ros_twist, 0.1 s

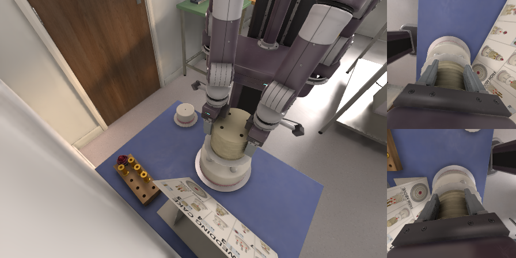R 370 -58 248, 0 0 -100, -100 10 0, 61. L 386 100 248, 0 0 -100, 100 -10 0, 61. Base. Camera 760 67 765, -53 -28 -80, -47 88 0

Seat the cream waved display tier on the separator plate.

right_twist: {linear: {x: -0.005, y: -0.033, z: -0.001}, angular: {x: 0.00, y: 0.00, z: 0.00}}
right_gripper: {position: 0.060}
left_twist: {linear: {x: 0.001, y: 0.036, z: 0.000}, angular: {x: 0.00, y: 0.00, z: 0.00}}
left_gripper: {position: 0.060}
cmd_vel: {linear: {x: 0.000, y: 0.000}, angular: {z: 0.00}}
